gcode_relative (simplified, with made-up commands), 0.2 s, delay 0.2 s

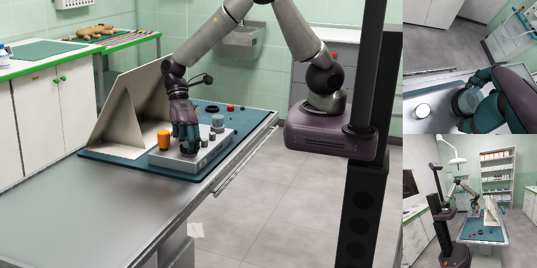R 402 260 85, 0 0 -100, -62 78 1, 52, tips 15 13 124, 24 80 126, 6 81 126, -10 40 66, -21 39 59. Base. Camera -77 1448 635, 32 -87 -37, -94 -35 0

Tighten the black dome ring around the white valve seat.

G91 G1 X0.2 Y0.4 Z0.2 A0.3 B0.0 C-22.9 S33.6
M100 (thumb) 2.0 14.3 -6.9
M100 (index) -1.0 -7.4 -2.9
M100 (middle) 0.0 -6.4 -3.1
M100 (little) 0.9 -0.7 -1.5
